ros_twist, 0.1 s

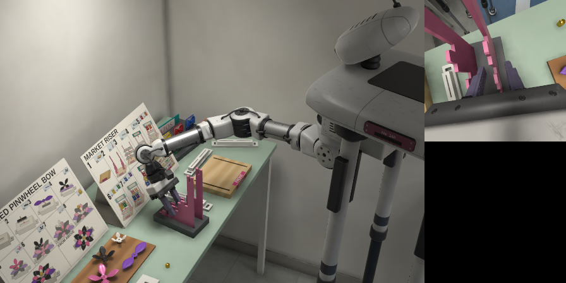R 650 302 859, -56 -11 -82, -20 98 0, 38. Base. Camera -504 1304 2113, 59 -60 -54, -72 -70 0

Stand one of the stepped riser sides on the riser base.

twist: {linear: {x: -0.020, y: -0.003, z: -0.031}, angular: {x: 0.00, y: 0.00, z: 0.00}}
gripper: {position: 0.038}
cmd_vel: {linear: {x: 0.000, y: 0.000}, angular: {z: 0.00}}
